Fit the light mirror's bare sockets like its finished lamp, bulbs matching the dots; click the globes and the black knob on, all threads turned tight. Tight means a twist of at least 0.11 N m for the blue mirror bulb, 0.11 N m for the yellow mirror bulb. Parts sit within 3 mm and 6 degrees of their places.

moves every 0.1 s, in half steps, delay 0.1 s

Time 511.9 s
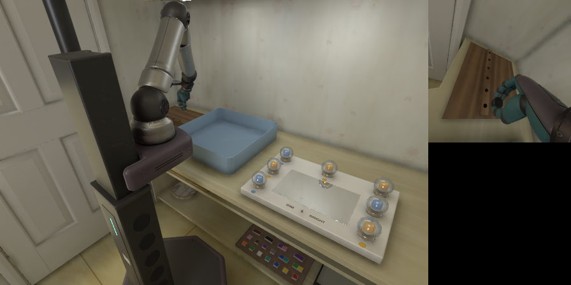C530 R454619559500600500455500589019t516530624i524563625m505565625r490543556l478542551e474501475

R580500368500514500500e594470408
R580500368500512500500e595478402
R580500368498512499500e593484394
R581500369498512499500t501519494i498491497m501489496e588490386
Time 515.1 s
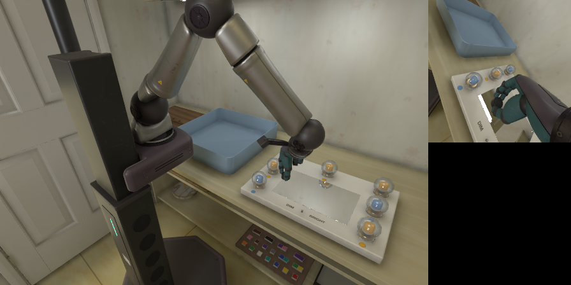C530 R558622395500600501514499599019t515529624i524562625m506565625r490543556l478542551e503506379

R548578421
R529578452500508500500t502524491i497488496m500486494e541570472
R514562475t503527490i497487495m500485493e529550484
Re517528494
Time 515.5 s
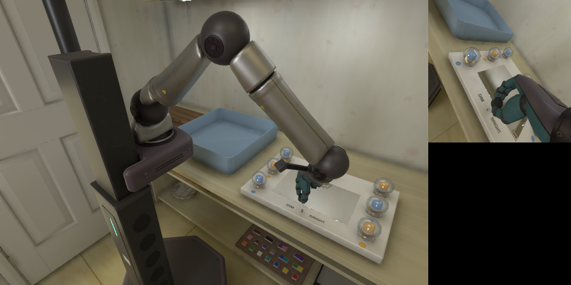C530 R566632383500600501519499598019t515529624i524562625m506565625r490543556l478542551e508516374

R501516498
Rt502524491i498489496m499487494
R499502502498500499500t502519494i498492498m499489496
R497500501
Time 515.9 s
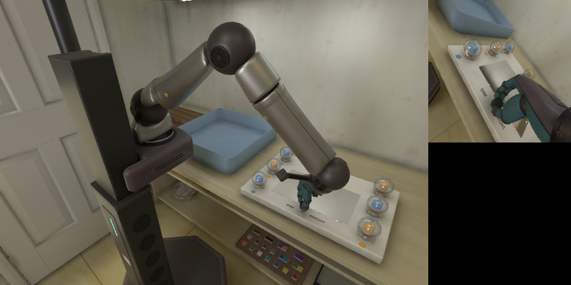C530 R566637382500600501520499598019t515529624i524562625m507565625r490543556l478542551e510519373

hold
Ri499491497
hold
R494500499
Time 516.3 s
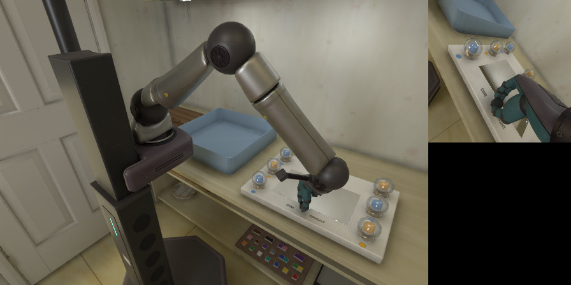C530 R566637382500600500520500598020t516529624i524563625m506565625r490543556l478542551e510519373

R493504501
R493510501
R497514501
R497516501
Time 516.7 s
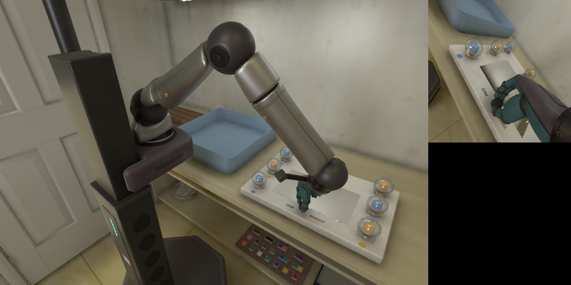C530 R566638382500600500520500598019t516529624i524562625m506565625r490543556l478542551e510519373

R499514502
hold
hold
hold
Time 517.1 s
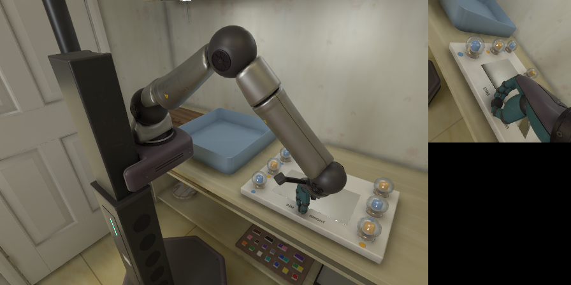C530 R566640382500600500520500598019t516529624i524562625m506565625r490543556l478542551e511521372

hold
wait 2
R496500503
hold
hold
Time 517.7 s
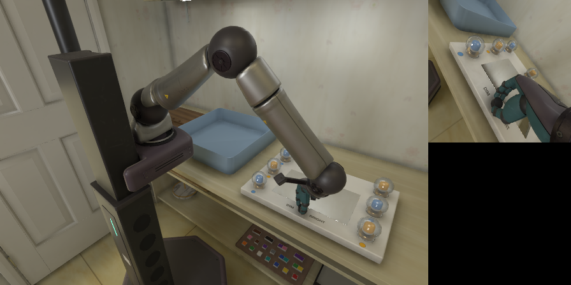C530 R566640382500600500520500598019t516529624i524562625m506565625r490543556l478542551e511521372

Rt500519494
hold
hold
R499502502
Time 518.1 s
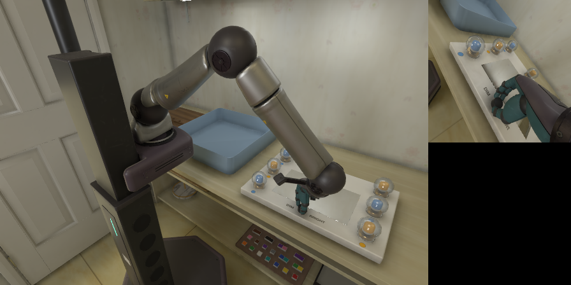C530 R565640382500600500520500598019t515529624i524562625m506565625r490543556l478542551e511521372

R499506502
R499508502
R499508502
hold
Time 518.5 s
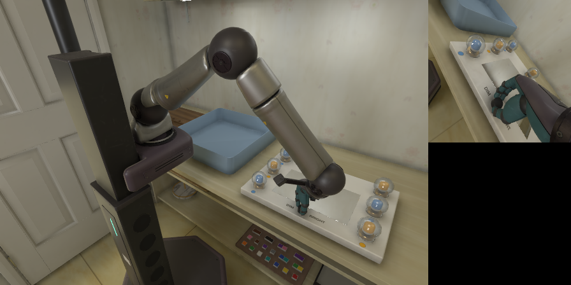C530 R565641382500600500520500598019t515529624i524562625m506565625r490543556l478542551e511521372

Rt502521493i498491497m500488495
Rt502524492i498490496m500487494
Rt503526491i498488496m500486494
Rt503528490
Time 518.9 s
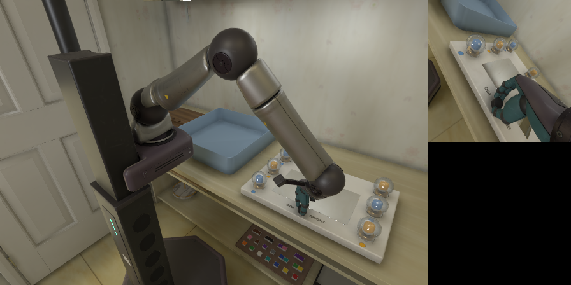C530 R566642382500600500520500598019t515529624i524561625m506564625r490543556l478542551e511522372

Rm499486494
Rt502521493i498491497m499489496
Rt501507498i499497499m500496499
Rt500499500i500501500m501501500
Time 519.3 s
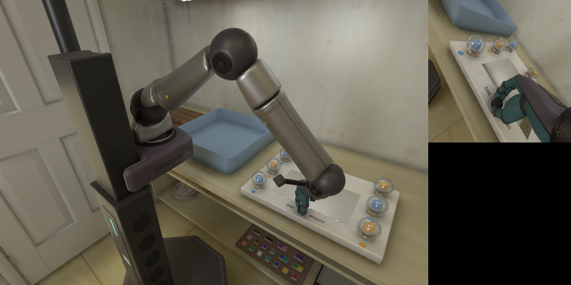C530 R565641382500600500520500598019t515529624i524561625m506564625r490543556l478542551e511522372

Rt500497500i500503500m501503500
R497498501t500496500i500505500m500505500
R498484499t500496500i500508500m500507500r500500503l501498502
R502472496m500504500r500499504l500499503
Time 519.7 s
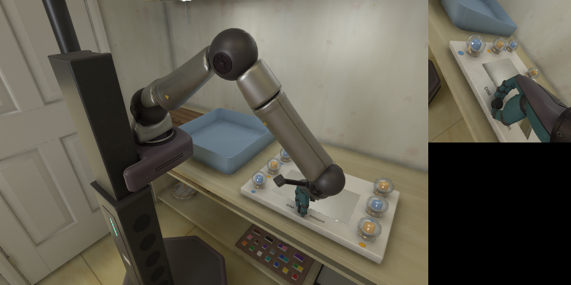C530 R565642383500600500520500598028t515524624i524566625m506569625r490543556l478542551e511522372

R502472496t500499500m500501500r500498507l500498506
Ri499501500r500499504
Rr499501503l500500503
Rr500500502l501500502
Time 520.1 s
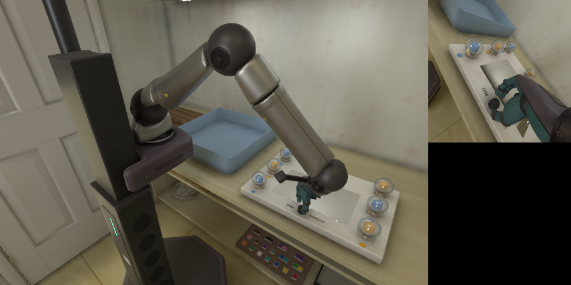C530 R566638382500600500520500598034t515522624i524571625m506571625r490541562l478539557e510519373

Rr500500502
hold
Rt500506500i500495500m500494500r500499502l500500501
Rt500512500i500489500m500488500
Rt500512500i500489500m500488500
Rt500505500i500495500m500499500
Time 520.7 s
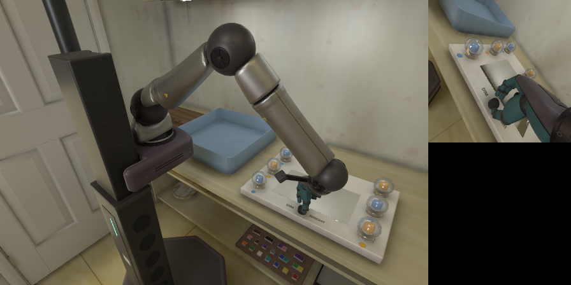C530 R566638382500600500520500598017t515530625i524563625m507563625r490540566l479539559e510519373

Rt501510497i499496499m499495498r500500499l500500499
Rt500503500i500496500m500496500r499500500l501500500
Rt501511496i499495498m500493497r500500499l501500499
Rt503524489i498488495m499488494r500500497l500500498
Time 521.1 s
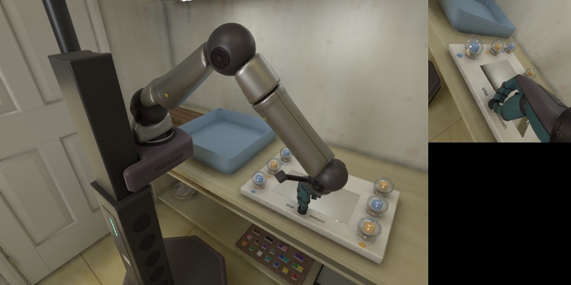C530 R566638382500600500520500598003t515539624i523557625m506557625r490540566l479539559e510519373

Rt500503499i500499500m500499500r501500500l500499500
Rt500501500i500499500m500499501r500500497l500500498
Rt500494502i501502501m501503502r500500497l501501497
Rt499494502i501503501r500500502l500500502
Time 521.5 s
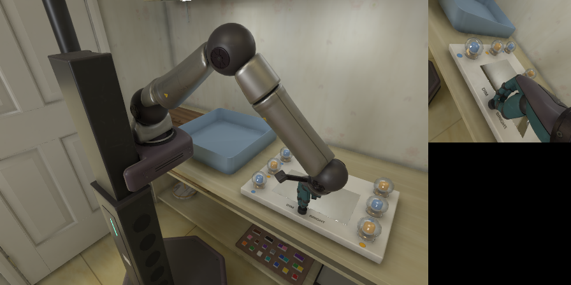C530 R566638382500600500520500598000t516544622i523555624m506553623r490540563l479539557e510519373

Rt500497502i500501501r500500502l500500502
R497500501t501508498i499496499m500496499r500501500l500500501
R498504499t500497501i500501500m500501501r500500502l500500501
R498510499i501500500
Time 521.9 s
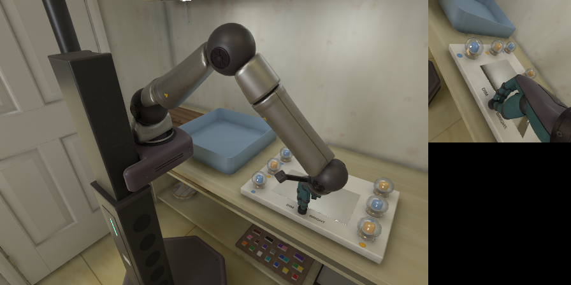C530 R566638382500600500520500598000t516542623i523556625m506554624r490540564l479539558e510519373

R498514499i501501501
R498518499
R498524499m500502501
R498528499t499497501
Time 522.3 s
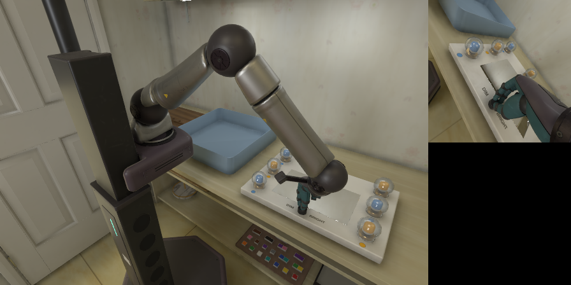C530 R566639382500600500520500598001t516539624i524555625m506555625r490540566l478539559e510520372

R498528499t499497501
Rt499496501i500502501
Rm500503501
R498522499t499496502
R498514499t499495502i500503501
R498504499m500503501
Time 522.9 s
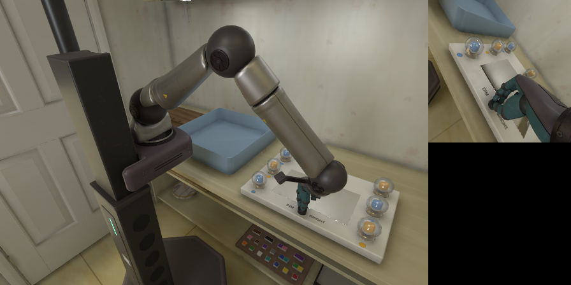C530 R566639382500600500520500598001t515539624i523555625m506556625r490540566l478539559e511520372

R498496499
Rt499494502i501503501m500502501
Rt499494501
Rt500501500m500500501
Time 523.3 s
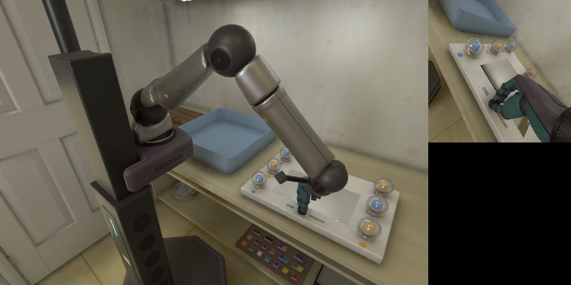C530 R566639382500600500520500598007t514535625i523556625m506558626r490540566l478539559e510520372

Rt501503499
Ri500499500m500498500
Rm500498499
Rt500495499i500504499m500504499
Rt500485499i500514499m500515499
Rt500486500
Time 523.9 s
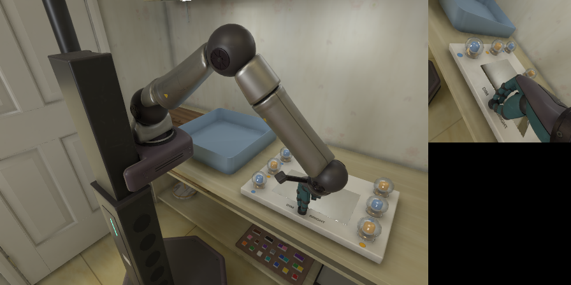C530 R566638382500600500520500598011t515534624i524560625m506560625r490540566l478539559e510520372

Rm500509500
hold
hold
R499500502
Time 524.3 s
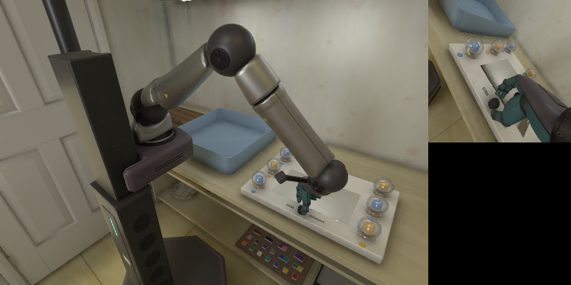C530 R566638382500600500520500598035t515522624i524571625m506572625r490540566l478539559e510520372

R498512504
R499524506
R499524506
hold
hold
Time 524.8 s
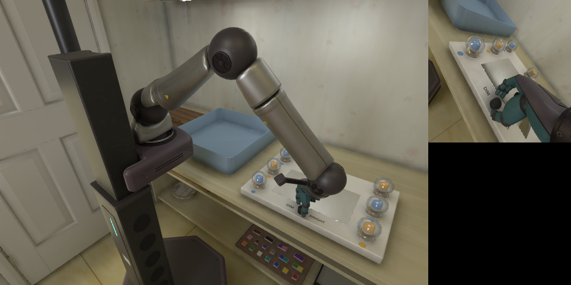C530 R566641382500600500520500598035t515522624i524571625m506572625r490540566l478539559e511522372

hold
hold
R497500501t500506500i500496500m500495500
hold
Rt500506500i500496500m500495500
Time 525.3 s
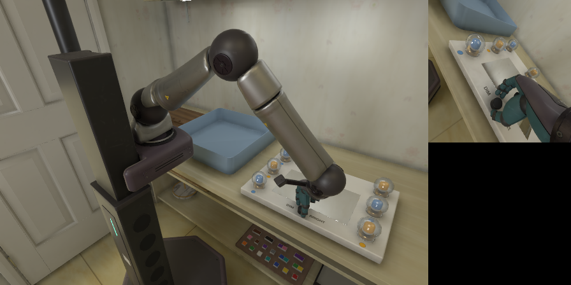C530 R566642383500600500520500598032t515523624i524570625m506570625r490540566l478539559e511522372

Rt500500499i500496500m500495500
Rt500499499i500496500m500495500
Rt500499500i500496500m500495500
Ri500496500m500501499
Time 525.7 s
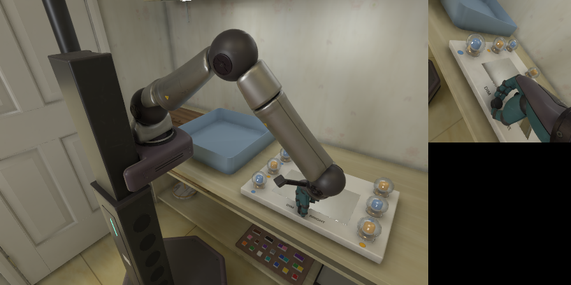C530 R566642383500600500520500598025t515525624i524565625m506564626r490540566l478539559e511522372

Ri500496500m500501499
Ri500496500
Rt501507499i499498500m500497500r500500499
Rt501514497i498496498m500494498r500500497l501500498
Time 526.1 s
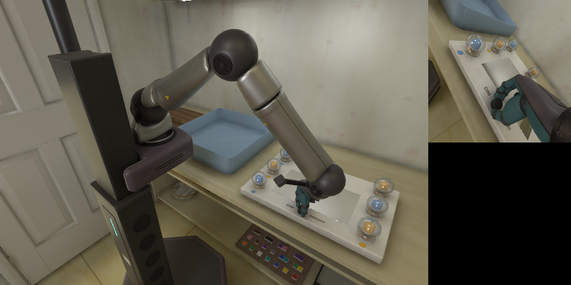C530 R566642383500600500520500598024t515524625i525561626m506564625r490540566l478539559e511522372

Rt501514497i498495498m500494498
Rt501516496i499492497m500493497r500500497l501500497
R499496502t501518495i499491497m500491497r500500497
R499494502t502519494l500500498
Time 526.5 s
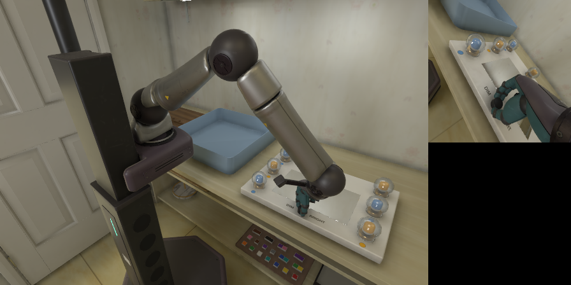C530 R566642383500600500520500598020t515527624i524561625m507563625r491540562l479539556e511522372

R499492502i498491497r500500497l500500498
R499492502t501519494m499491496l500501498
R499492502t501521493i498489496m499489495r500500497l500501498
Rt502524492i498488496m499488495l500501498
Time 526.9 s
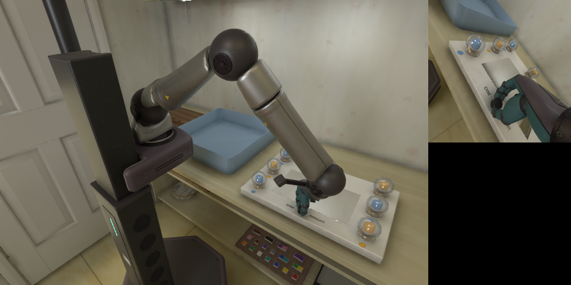C530 R566642383500600500520500598020t515527624i524562625m506563625r491540560l479540554e511522372

Rt502527490i498487495m499487494r499501498l500501498
hold
Rl500501499
Rr500501499l500501499
Rt501520494i498490497m500490496
Rt500507499i499497499m500497499
Rt500499500i500501500m500501500r500499501l500499501
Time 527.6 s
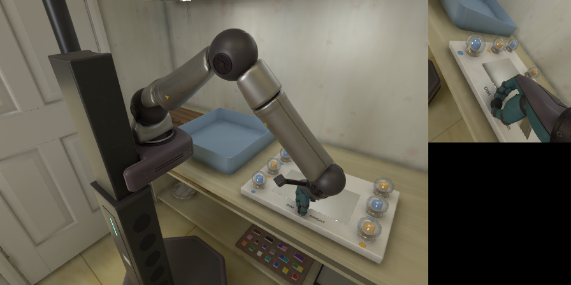C530 R566642383500600500520500598020t515527624i524561625m505563625r490541557l478542551e511522372

R500492500t500497500i500503500m500503500
R498490499t500496499i500505500m500505500
R497474501t500485499i500518500m500516500r500500503l501499503
R496452500t500476500i500528500m500526500r500499504l501499504
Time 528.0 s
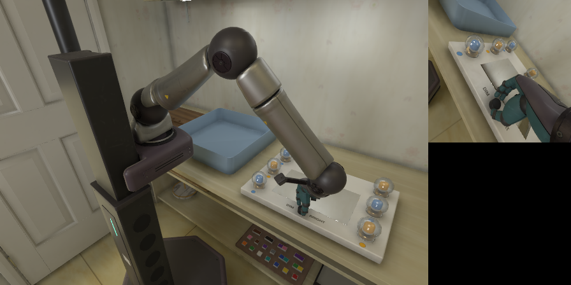C530 R566640383500600500520500598036t515519624i524570625m505570625r490540558l478541553e511521372

R495418502t500479500i500524500m501524500r500500506l500499502
R489392503t500489500l500500502
R479374505r500501503l500500502
R465368510r500500502
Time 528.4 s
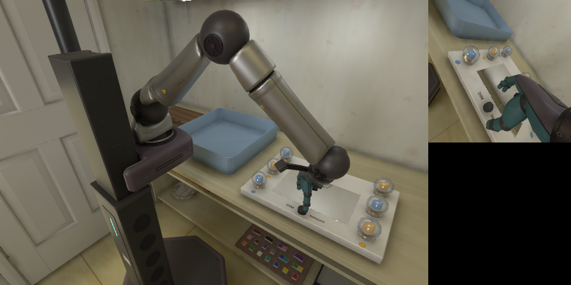C530 R565627383500600500520500598079t515500624i524593626m506594625r490540564l478540556e507514374

R440382517r500500502l500500502
R416406524
R394444531
R386478533l501500501
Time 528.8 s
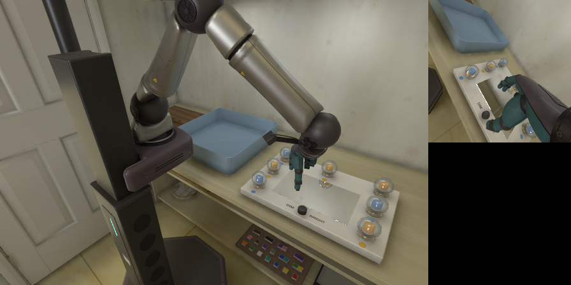C530 R554609386501600500520500598080t515499624i524594626m506594625r490540566l478540558e493496381

R404508529
R431524521
R461524513l500499501
hold
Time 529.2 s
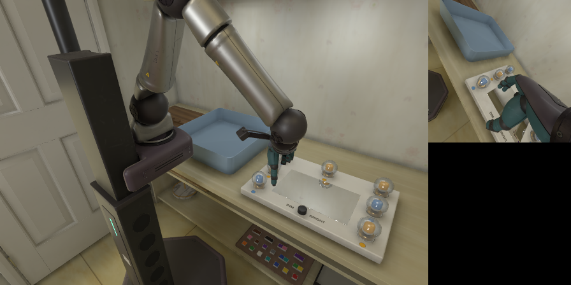C530 R541611390500600500520500598080t515499624i524594626m506594625r490540566l479539559e487492383

hold
hold
hold
hold
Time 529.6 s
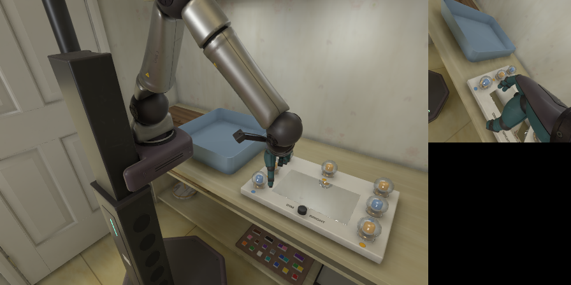C530 R540612390500600500520500598080t515499624i524594626m506594625r490540566l479539560e487492383

hold
hold
hold
hold
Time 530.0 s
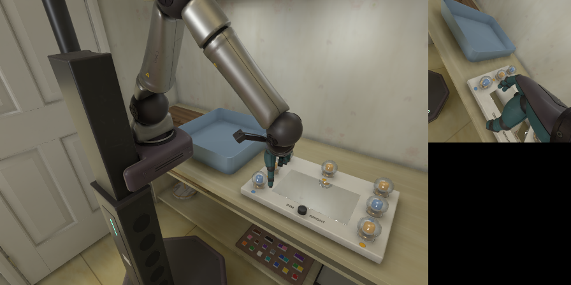C530 R540612390500600500520500598080t515499624i524594626m506594625r490540566l479539560e487492383

hold
hold
hold
hold
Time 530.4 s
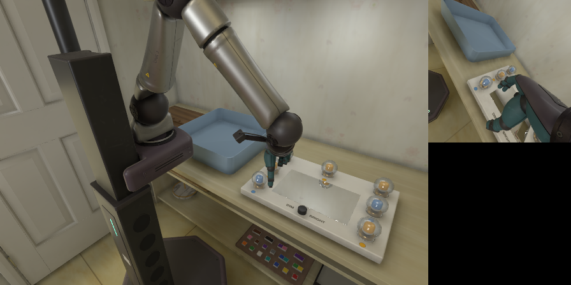C530 R540612390500600500520500598080t515499624i524594626m506594625r490540566l479539560e487492383

done
